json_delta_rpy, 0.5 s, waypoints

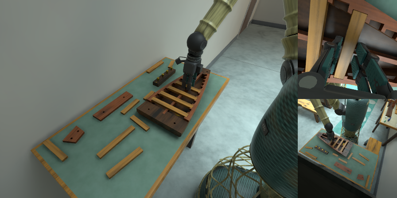R 492 -261 68, 0 0 -100, -35 -94 0, 30. Base. Camera 492 467 587, 22 -71 -67, -96 -29 0

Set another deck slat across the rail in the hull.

{"arm": {"position": {"x": 59.4, "y": 42.4, "z": 28.8}, "rotation": {"roll": -0.2, "pitch": -0.1, "yaw": 20.6}, "grip": 0.38}, "base": {"forward": 0.4, "left": 0.0, "turn_left": 0.0}}
